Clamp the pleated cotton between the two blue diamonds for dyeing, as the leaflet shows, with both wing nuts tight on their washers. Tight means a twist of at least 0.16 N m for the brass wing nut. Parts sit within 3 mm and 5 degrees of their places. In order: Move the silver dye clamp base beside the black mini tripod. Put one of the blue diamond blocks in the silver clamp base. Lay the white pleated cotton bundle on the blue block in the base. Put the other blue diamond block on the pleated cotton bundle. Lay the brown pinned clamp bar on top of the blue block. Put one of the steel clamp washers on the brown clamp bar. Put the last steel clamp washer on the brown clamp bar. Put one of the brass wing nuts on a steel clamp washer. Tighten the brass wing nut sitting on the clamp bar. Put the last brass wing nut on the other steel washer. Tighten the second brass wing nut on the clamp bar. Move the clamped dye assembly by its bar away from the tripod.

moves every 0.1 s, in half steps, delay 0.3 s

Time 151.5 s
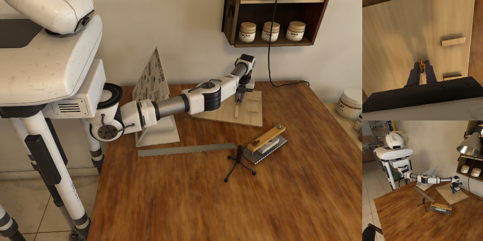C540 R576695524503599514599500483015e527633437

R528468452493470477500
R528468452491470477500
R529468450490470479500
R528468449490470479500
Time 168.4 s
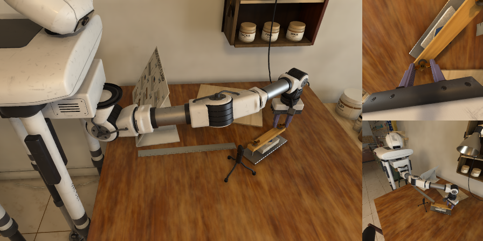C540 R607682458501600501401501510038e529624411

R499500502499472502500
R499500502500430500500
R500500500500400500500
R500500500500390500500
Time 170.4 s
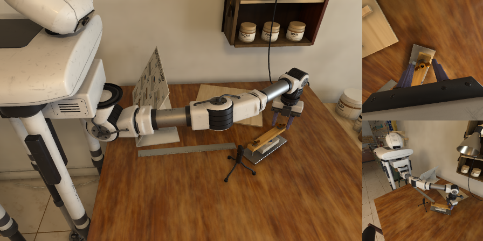C540 R607682458500600500596500471047e529627412

R500500500501388498500
R500500500501388498500
R500500500500388500500
R500500500500390500500
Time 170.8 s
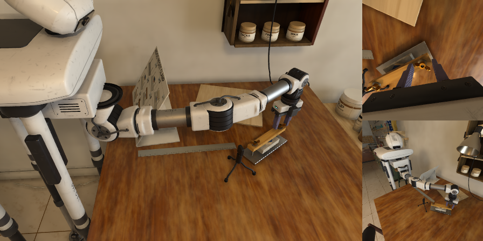C540 R607682458500600500588500547047e530627412

R500500500500416500500
R500500500500458500500
hold
R500500500500500500460
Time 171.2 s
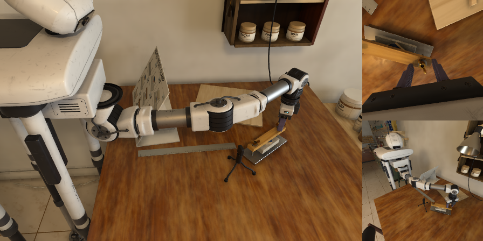C540 R607682458500600500525500597047e530628411

R500500500500500500460
R500500500500500500460
R500500500500500500462
hold
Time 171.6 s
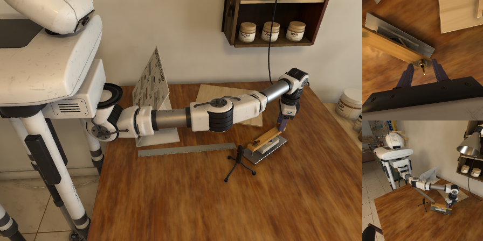C540 R607682458500600500520500598038e530628411

hold
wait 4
R500500500500544500500
R500500500500590500500
R500500500500614500500
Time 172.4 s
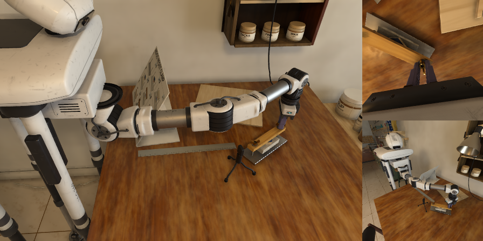C540 R607682458500600500520500598015e530628411

R500500500500614500500
R500500500499614502500
R500500500499614502500
R500500500500614500500
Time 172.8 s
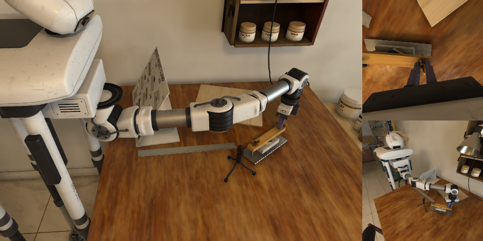C540 R607682458500600500565500576015e530628411

R500500500500614500500
R500500500499614502500
R500500500499614502500
R500500500499614502500
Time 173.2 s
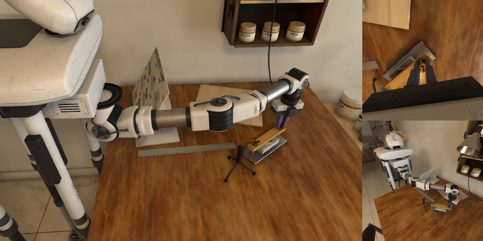C540 R607682458500600501600500497015e530627411

R500500500499614502500
R500500500499614502500
R500500500499614502500
R500500500500614500500
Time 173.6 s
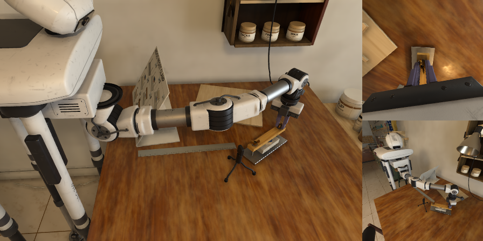C540 R607682458500600501574500433015e529627411

R500500500498614499500
R501500498497614501500e498490506
R501500498499610502500
R501500498499586502500
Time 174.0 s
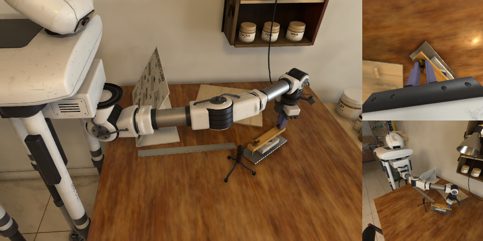C540 R607682458500600501494501400015e529626411

R500500500500558500500
R500500500500542500500
R501500498500538500500
R501500498497538501500
